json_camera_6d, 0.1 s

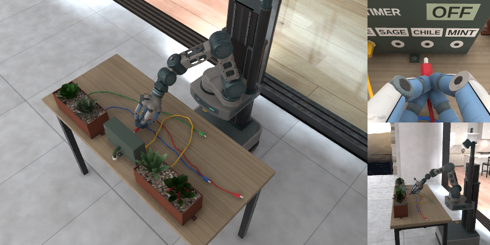R -206 7 1728, -49 84 24, -16 -35 92, 0, tips 0 -6 160, 12 0 160, 0 12 159, -14 0 159. Camera 1415, -1 -62 -78
{"arm": {"position": [-0.206, 0.007, 1.728], "rotation": [-0.857, -0.417, -0.303, -0.155, -0.351, 0.923], "gripper": 0.000, "thumb": [0.000, -0.006, 0.160], "index": [0.012, 0.000, 0.160], "middle": [0.000, 0.012, 0.159], "ring": [-0.014, 0.000, 0.159]}}

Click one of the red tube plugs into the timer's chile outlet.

{"arm": {"position": [-0.217, 0.020, 1.723], "rotation": [-0.857, -0.413, -0.307, -0.162, -0.350, 0.923], "gripper": 0.000, "thumb": [0.000, 0.006, 0.153], "index": [-0.005, 0.000, 0.151], "middle": [0.000, -0.004, 0.151], "ring": [0.001, 0.000, 0.151]}}
